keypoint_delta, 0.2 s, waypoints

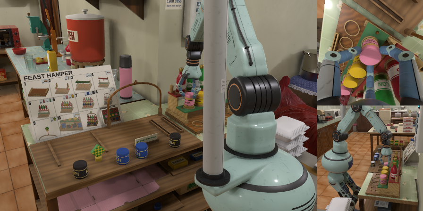R 171 480 1265, 0 100 1, -54 -1 84, 45, tips 0 -31 147, 27 15 146, -25 15 147. Base. Camera 634, 1 40 92, 100 -3 0

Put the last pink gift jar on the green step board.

R500506500492500512508500487t500506498i493496497m507496498 B500500500
